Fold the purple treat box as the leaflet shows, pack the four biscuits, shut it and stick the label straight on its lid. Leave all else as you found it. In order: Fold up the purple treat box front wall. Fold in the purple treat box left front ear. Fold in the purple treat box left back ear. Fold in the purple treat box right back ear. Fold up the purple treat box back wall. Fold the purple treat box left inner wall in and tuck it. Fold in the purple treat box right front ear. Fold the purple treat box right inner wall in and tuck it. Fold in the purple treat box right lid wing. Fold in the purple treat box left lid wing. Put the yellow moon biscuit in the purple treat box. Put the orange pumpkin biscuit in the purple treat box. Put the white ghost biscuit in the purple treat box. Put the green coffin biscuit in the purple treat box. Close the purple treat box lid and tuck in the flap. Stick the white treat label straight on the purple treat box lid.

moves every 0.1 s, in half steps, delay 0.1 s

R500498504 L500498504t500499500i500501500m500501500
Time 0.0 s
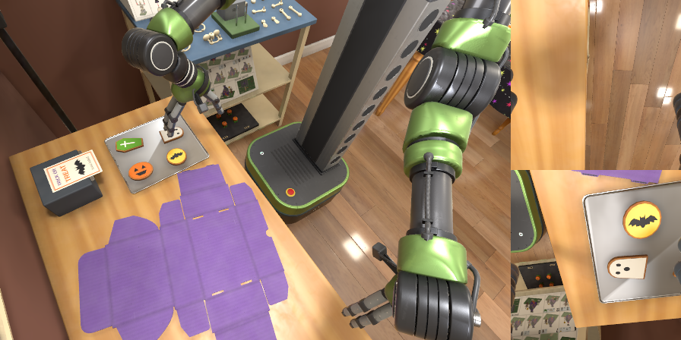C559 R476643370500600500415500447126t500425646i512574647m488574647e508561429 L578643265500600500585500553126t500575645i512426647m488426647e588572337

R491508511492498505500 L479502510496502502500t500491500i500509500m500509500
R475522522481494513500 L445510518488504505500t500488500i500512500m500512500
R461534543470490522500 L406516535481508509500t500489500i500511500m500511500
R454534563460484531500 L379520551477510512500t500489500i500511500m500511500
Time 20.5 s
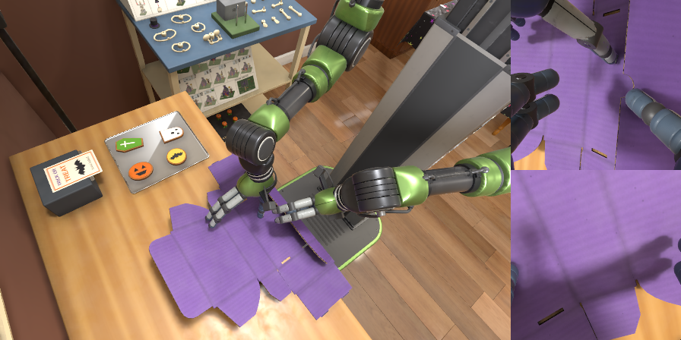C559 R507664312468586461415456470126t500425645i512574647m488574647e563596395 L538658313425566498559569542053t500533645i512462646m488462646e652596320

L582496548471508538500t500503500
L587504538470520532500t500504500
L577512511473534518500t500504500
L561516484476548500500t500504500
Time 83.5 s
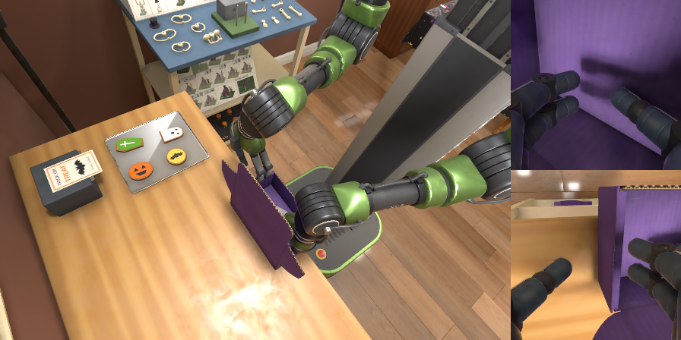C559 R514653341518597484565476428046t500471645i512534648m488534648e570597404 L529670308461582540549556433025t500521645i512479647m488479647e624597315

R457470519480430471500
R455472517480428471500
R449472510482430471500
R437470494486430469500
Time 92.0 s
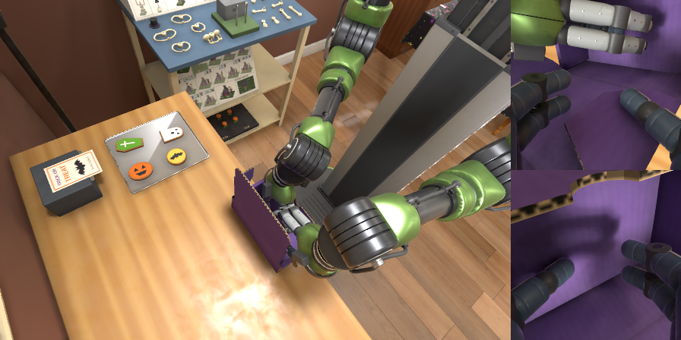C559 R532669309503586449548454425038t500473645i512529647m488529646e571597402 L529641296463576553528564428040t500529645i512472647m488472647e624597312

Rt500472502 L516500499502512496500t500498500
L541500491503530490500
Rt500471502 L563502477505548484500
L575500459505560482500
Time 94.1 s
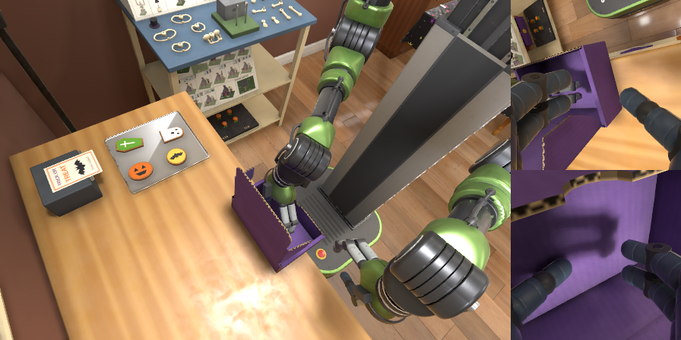C559 R532669309503586448547453425040t500471645i512529647m488529646e571597402 L560637279491585552514553416040t500529646i512472647m488472647e631597314

Rt500470501
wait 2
R497516510
R495508508502498500500
R484502505504490506500
R474500498509482513500
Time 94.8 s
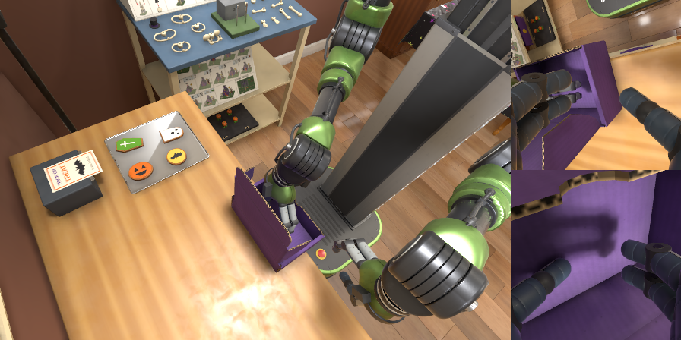C559 R532669309503586449548454425043t500469646i512529647m488529646e571597402 L560637279491585552514553416040t500529646i512472647m488472647e631597314

R459506487516472523500t500477500
R446512478518468527500t500482500
R440514470516472523500t500488500
R437514464509480515500t500494500
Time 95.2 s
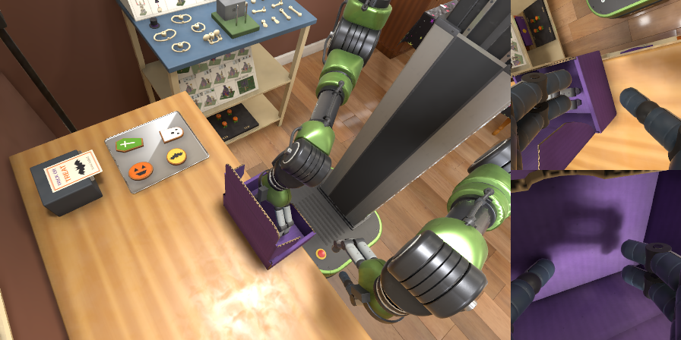C559 R526668307500590456561465429057t500455647i512529647m488529646e569597398 L560637279492585552514553416040t500529646i512472647m488472647e631597314

R437512462t500499500
R439510462t500503500
R445508464t500506500
R454506469t500508500
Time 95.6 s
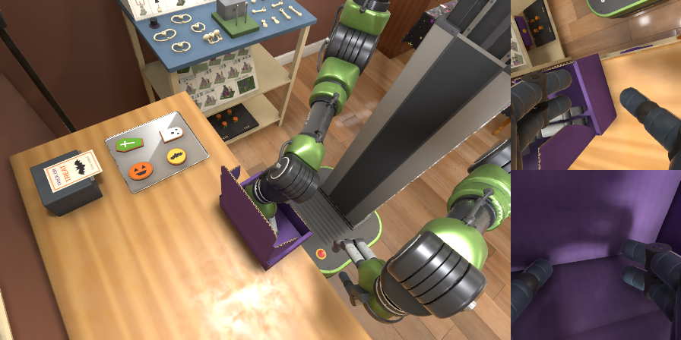C559 R516669301497592460569473433056t500455646i512529647m488529646e565595388 L560637279492585552514553416040t500529646i512472647m488472647e631597314

R464504476t500508500
R475504486t500507499i500492498m500492499
R487502493t500518495i500484495m500484496
Rt500528490i500478493m500478493
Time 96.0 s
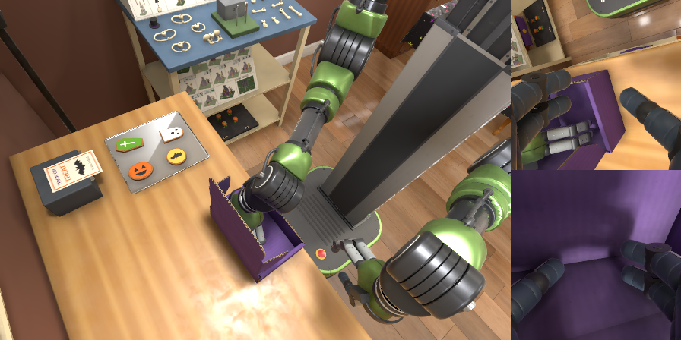C559 R509670296497592460569473433045t500465646i512527647m488527646e561593382 L560637279492585552514553416040t500529646i512472647m488472647e631597314

Rt500521493i500487496m500487496
Rt500491504i500513504m500513504
Rt500483507m500518505
hold
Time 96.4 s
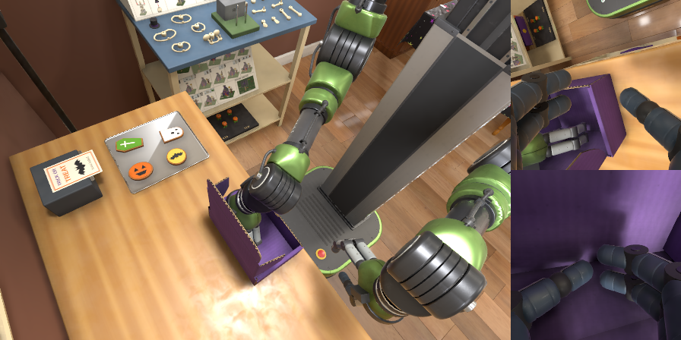C559 R509670296498591460569472433009t500486640i512512643m488512643e560592382 L560637279492585552514553416040t500529646i512472647m488472647e631597314

hold
hold
R500498504
R500498506
hold
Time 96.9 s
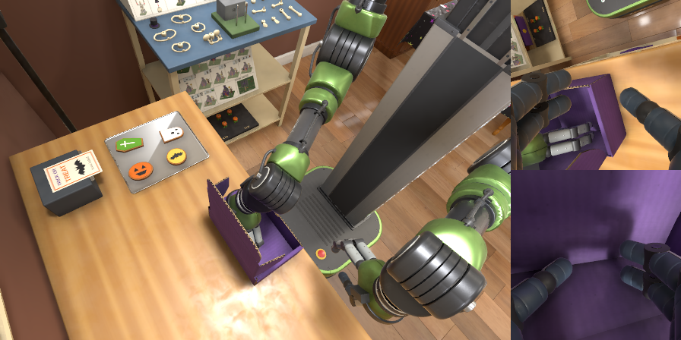C559 R509670296498591460569472433039t500471646i512527647m488527646e560592382 L560637279492585552514553416040t500529646i512472647m488472647e631597314

hold
hold
R513494509t500496500i500504500m500504500 L504494498502492504500
R525484518t500488500i500512500m500512500 L508488495507480508500
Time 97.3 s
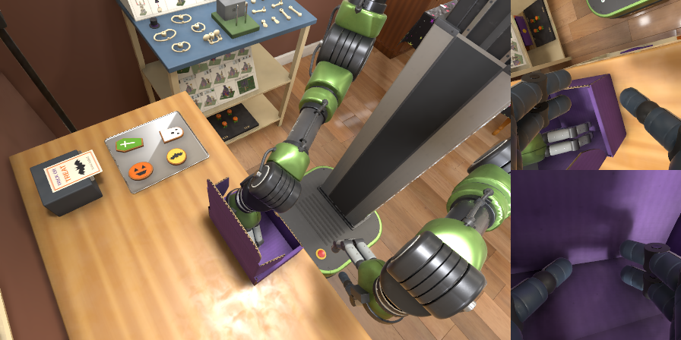C559 R509670297498591459569472433039t500471646i512528647m488528646e560593382 L560637279492585552514553416040t500529646i512472647m488472647e631597314

R542466531500500498500t500489500i500511500 L513478489511462513500
R551444538498504494500 L517470487515448519500
R553418542497508488500 L521466482520438523500
R545398545495514484500 L521464482522434525500
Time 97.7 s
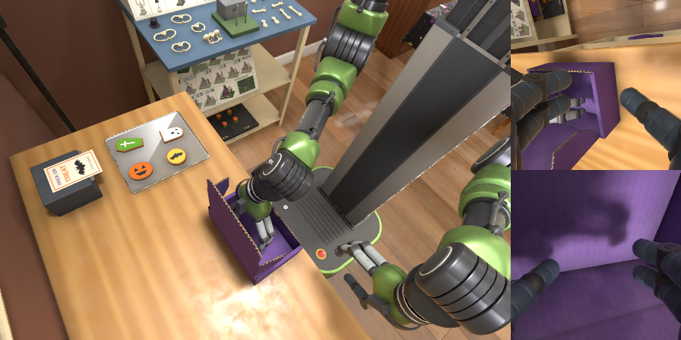C559 R515664301499591459568471433061t500460646i512538647m488539646e564595388 L561634277473580554527560425040t500529646i512472647m488472647e634597316

R525392562493518480500 L521462482522430525500
R500400586491520481500 L519462483522430525500
R472418618491522485500 L519462483522432525500
R454432642489522489500 L519464485522436523500
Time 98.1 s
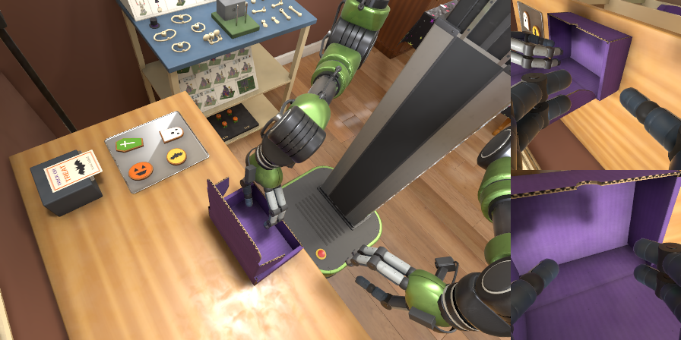C559 R519647312503589455557462428062t500460646i512539647m488539646e568597398 L564627273442567546544573448040t500529646i512472647m488472647e639597322

R441444651491518493500 L515470489517446519500
R434452643 L511478491513460513500
R422468616504488504500 L508488495507476508500
R412484587515466511500 L504494498
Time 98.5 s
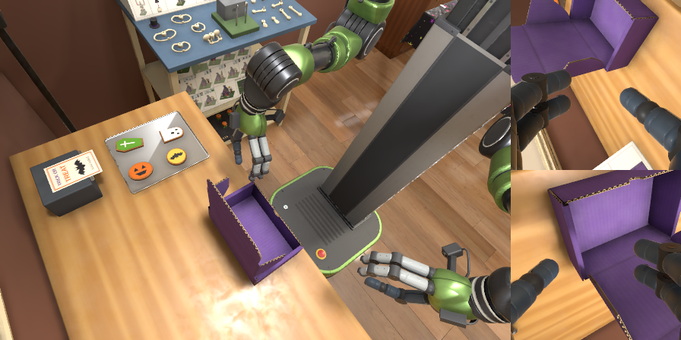C559 R509637336503587450549456425062t500460646i512539647m488539646e575597410 L566622271424556532548582469040t500529646i512472647m488472647e643596329

R402498561523446516500
R397504549529436520500
R395506546532430522500
R395506544532428524500
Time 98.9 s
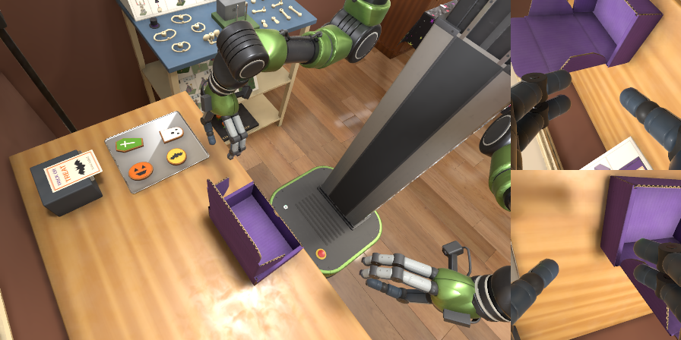C559 R494637346509593463573469439062t500460646i512539647m488539646e571597407 L566622270423556530548583471040t500529646i512472647m488472647e644596331

R397506543532428524500
R397506541532428524500
R399508541532428522500
R403508539530432522500
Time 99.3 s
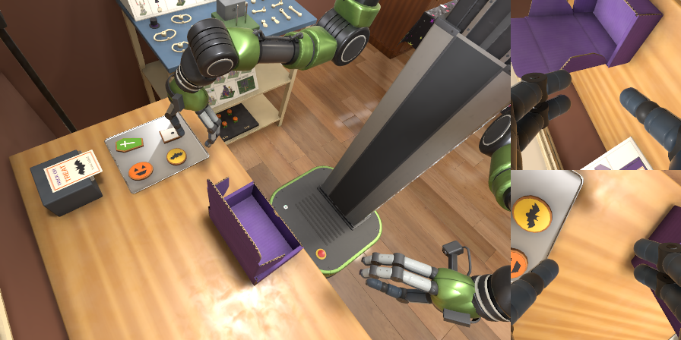C559 R477638354508598484595488471062t500460646i512539647m488539646e563597402 L566622270423556530548583471040t500529646i512472647m488472647e644596331

R418506534523444518500
R438504527517458515500
R465502517509476509500
R485498509504488506500
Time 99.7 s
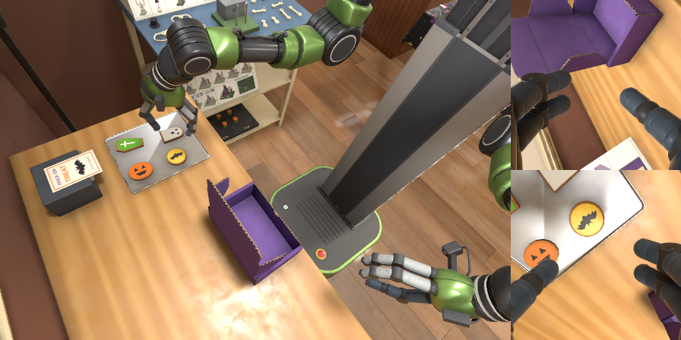C559 R463639360502600499600498501062t500460646i512539647m488539646e556595400 L566622270423556530548583471040t500529646i512472647m488472647e644596331

R496498504
hold
hold
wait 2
L504498502
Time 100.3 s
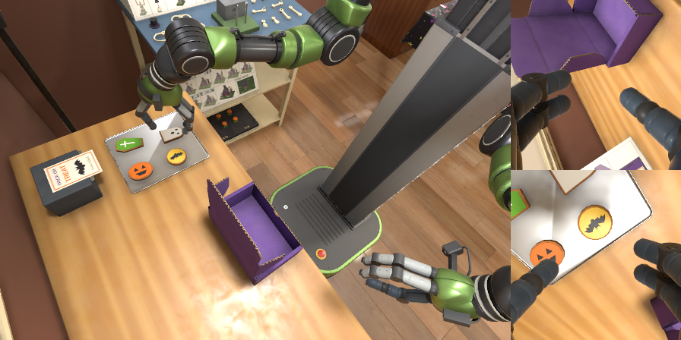C559 R462639360500600500600500504062t500460646i512539647m488539646e556595400 L566622270423556530548583471040t500529646i512472647m488472647e644596331

L506498502
hold
hold
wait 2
R502508500e498508500 L502508502e500510498
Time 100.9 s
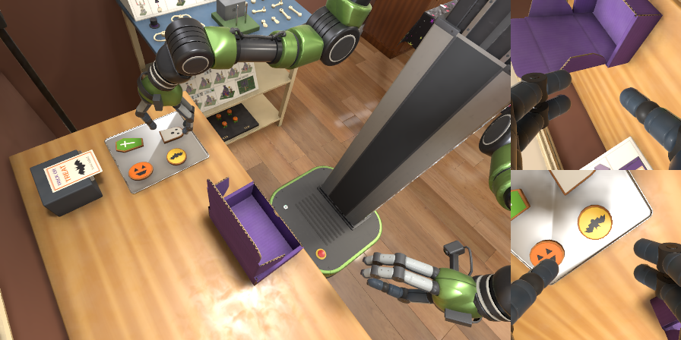C559 R462639360500600500600500504062t500460646i512539647m488539646e556595400 L566622270423556530548583471040t500529646i512472647m488472647e644596331

R502522500e498524500 L502522502e500524498
R502542502e500540500 L502542502e500542500
R500556502e500550500 L502558500e500550500
R500562502e500554500 L500562500e500554500
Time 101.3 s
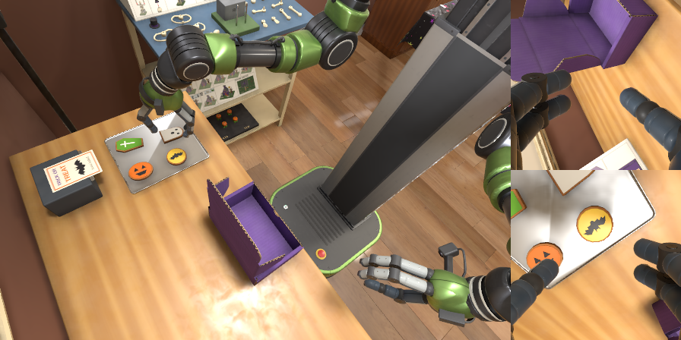C559 R462644360500600500600500504062t500460646i512539647m488539646e556598400 L566626271423556530548583471040t500529646i512472647m488472647e644599331

R500560500e500554500 L502562500e500554500
R502556500e500554500 L502554502e500554500
R502550500e500554500 L502550502e500554500
R502540502e498554500 L502540502e498554496
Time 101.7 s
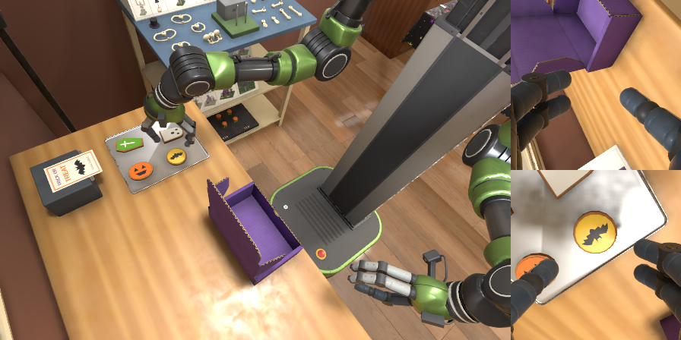C559 R462654360500600500600500504062t500460646i512539647m488539646e556607400 L566637270423556530548583471040t500529646i512472647m488472647e644608331

Re498538498 Le498540496
hold
hold
hold
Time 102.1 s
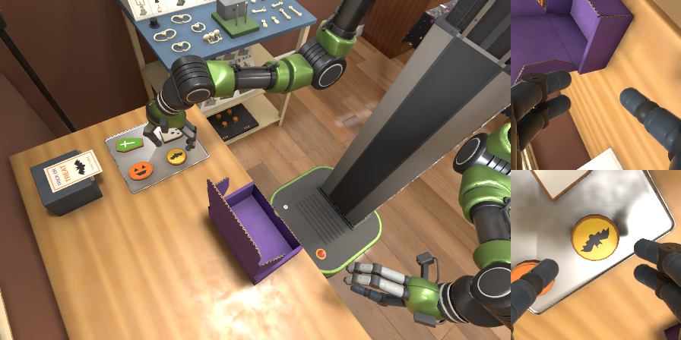C559 R462658360500600500600500504062t500460646i512539647m488539646e556614400 L566641270423556530548583471040t500529646i512472647m488472647e644615331

hold
R502514502500496500500t500499500i500501500
R500528502500492500500
R498548502500488500500
R498560502500486500500
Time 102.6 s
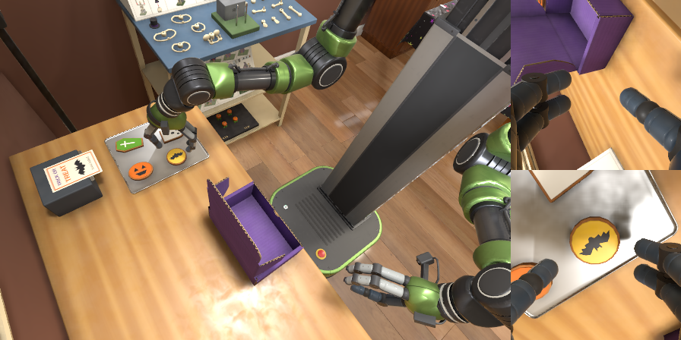C559 R462661360500600500600500506063t500459646i512539647m488539646e556614400 L566641270423556530548583471040t500529646i512472647m488472647e644615331

R500560502
R500552502
R500536502
R500524502
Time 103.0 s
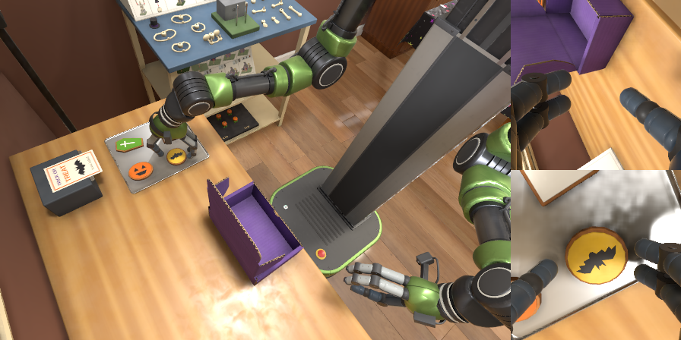C559 R461670361500600501599499512063t500459646i512540647m488539646e556615400 L566641271423556530548583471040t500529646i512472647m488472647e644615331

hold
hold
hold
Rt500504500i500496500m500496500
Rt500505500i500495500m500495500
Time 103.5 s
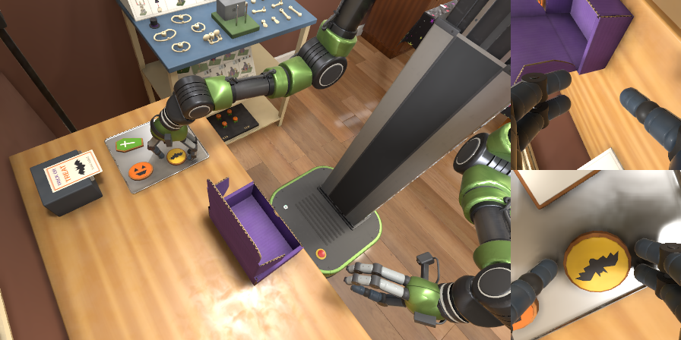C559 R461672361500600500599500512063t500459646i512540647m488539646e556615400 L566641270423556530548583471040t500529646i512472647m488472647e644615331

hold
Rt500505500i500495500m500495500
Rt500505500i500495500m500495500
Rt500505500i500495500
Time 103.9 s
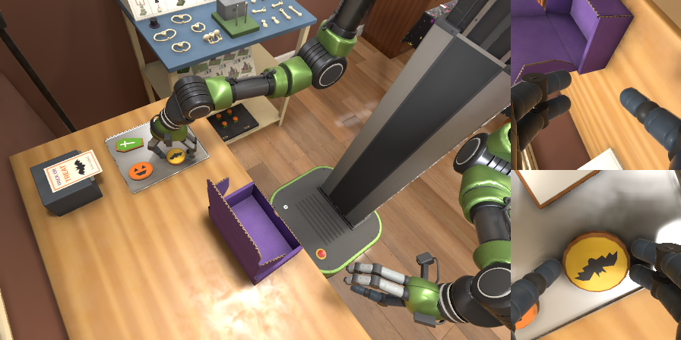C559 R461672361500600500599500512055t500463646i512537646m488535646e556615400 L566641270423556530548583471040t500529646i512472647m488472647e644615331

Rt500500499i500495500m500501500
Rt500499500i500495500
Rt500502500i500499500m500499500
Rt500506500i500498500m500496500
Rt500510498i500495499m500493499
Rt500510498i500494499m500493499
Ri500493499m500492499
R502492500
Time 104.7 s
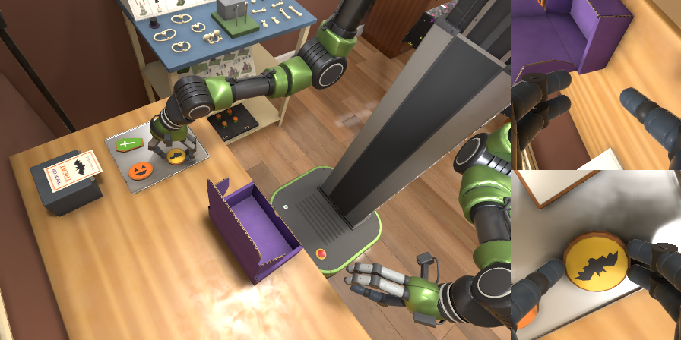C559 R461672361500600500599500512050t500466645i512533646m488534646e556615400 L566641270423556530548583471040t500529646i512472647m488472647e644615331

R506480498i500493499
R513452485
R526428472498502500500
R547416463496510502500
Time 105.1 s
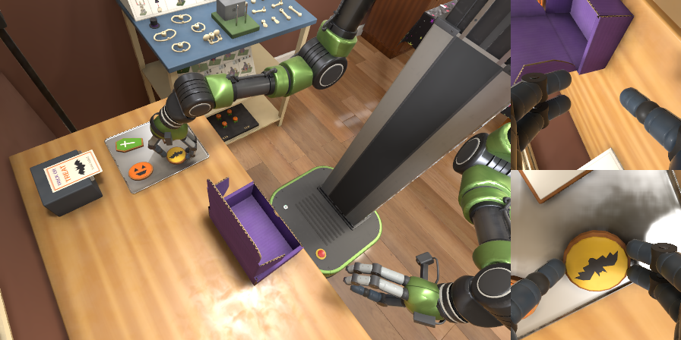C559 R462668359500600500599500512050t500466645i512533646m488533646e557615400 L566641270423556530548583471040t500529646i512472647m488472647e644615331

R566420463492524503500
R583436480488542503500
R588450500484558503500
R593460515482568503500
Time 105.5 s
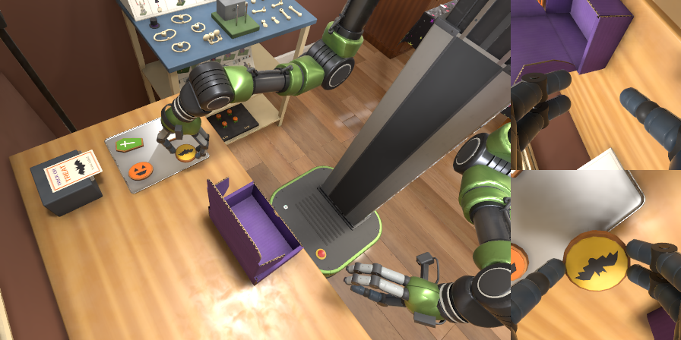C559 R473656354498600496600502496050t500466645i512533646m488533646e562616401 L566641270423556530548583471040t500529646i512472647m488472647e644615331

R594464521480572503500
R593468517480570503500
R595472505480564503500
R594480469480542505500
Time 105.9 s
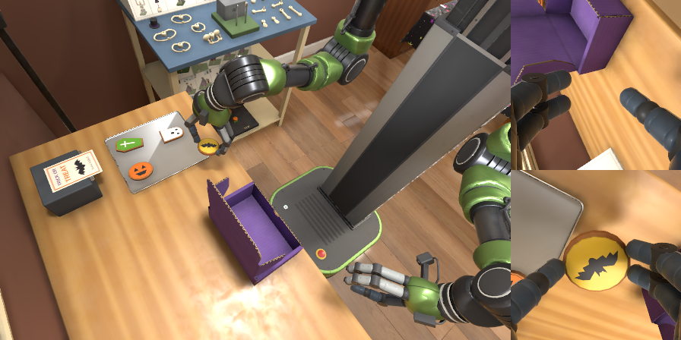C559 R488650356491599486590502457050t500466645i512533646m488533646e573617408 L566641271423556530548583471040t500529646i512472647m488472647e644615331

R595486429480520507500
R594496389482496507500
R593500367482484507500
R584508358486482505500
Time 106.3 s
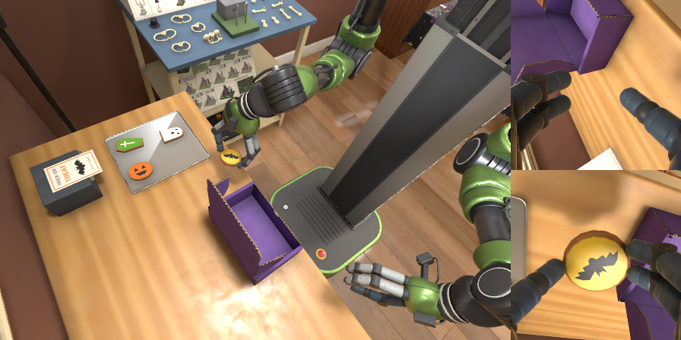C559 R503647344485596477585501447050t500466645i512533646m488533646e578616414 L566641271423556530548583471040t500529646i512472647m488472647e644615331

R574510358490484503500
R560514363496490500500
R549516372500494498500
R537514397502498498500
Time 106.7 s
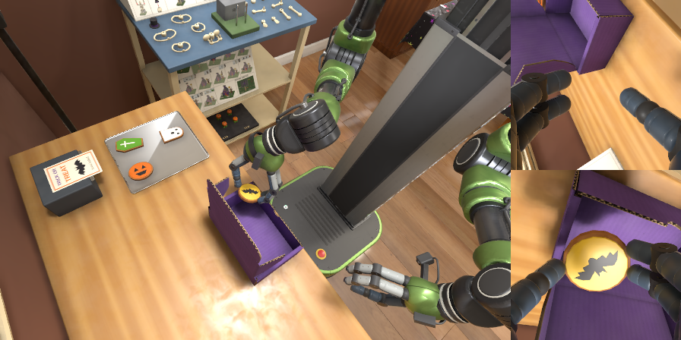C559 R515649321484595471589501454050t500466645i512533646m488533646e573617407 L566641270423556530548583471040t500529646i512472647m488472647e644615331

R527510424
R515504457502500498500
hold
R504500496
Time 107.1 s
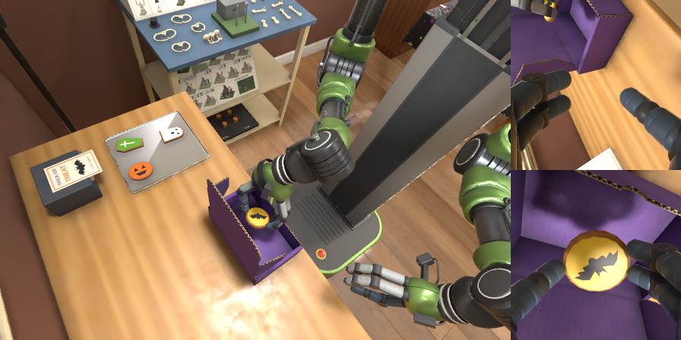C559 R519651308485595473589500454050t500466645i512533646m488533646e570616396 L566641270423556530548583471040t500529646i512472647m488472647e644615331

hold
hold
hold
R500516498506500498500
R497536492514500493500
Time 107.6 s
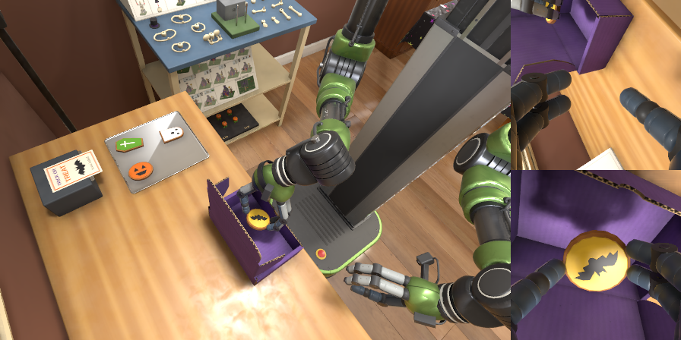C559 R519651308486595473589500454050t500466645i512533646m488533646e569616395 L566641270423556530548583471040t500529646i512472647m488472647e644615331

R495564484523500488500
R493584480531500484500
R493588482535500481500
R493580488533500484500
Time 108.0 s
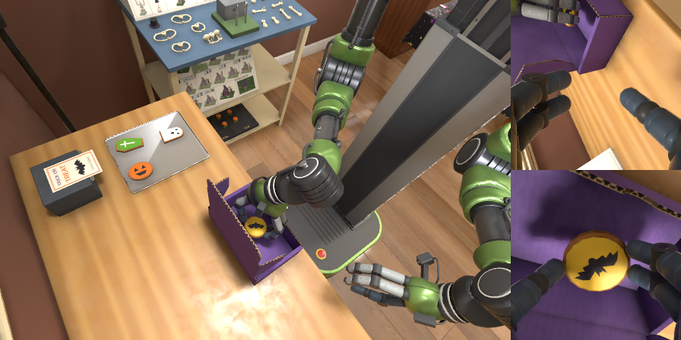C559 R519662305493599486589500454050t500466645i512533646m488533646e567614388 L566641270423556530548583471040t500529646i512472647m488472647e644615331

R496556494523500488500
R498534498514500493500
R500516502
hold
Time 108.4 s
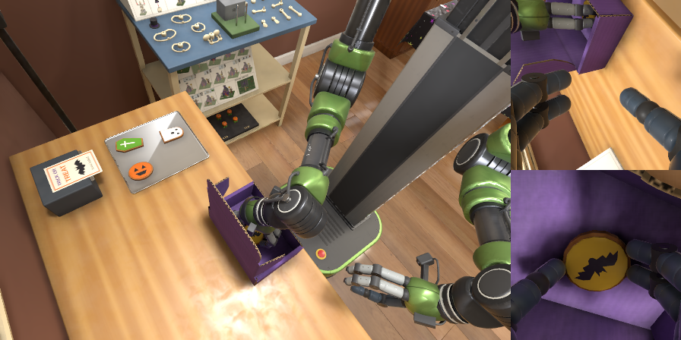C559 R518672304500600500589500454050t500466645i512533646m488533646e563611378 L566641270423556530548583471040t500529646i512472647m488472647e644615331

hold
R500500502
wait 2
Rt500504500i500496500m500496500
R500498502t500499500i500499500m500499500
R500496502t500499500i500502500m500502500
R500494502t500498500i500503500m500503500
R502482504496500502500t500497500i500504500m500504500
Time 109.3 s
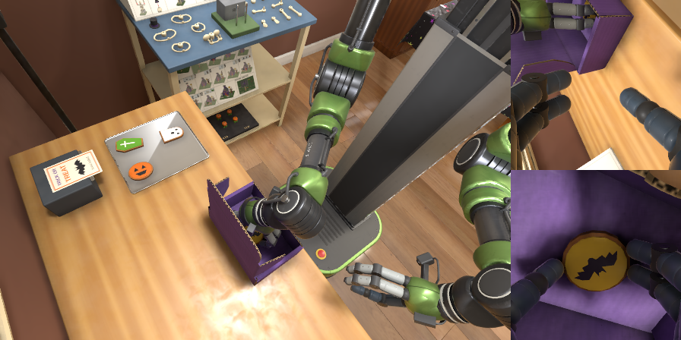C559 R518672304500600500589500454053t500464645i512533647m488534647e563611377 L566641270423556530548583471040t500529646i512472647m488472647e644615331

R504464506488500507500t500496500i500504500m500504500
R507432516475500514500i500504500
R508404529463500519500
R500392562459500521500
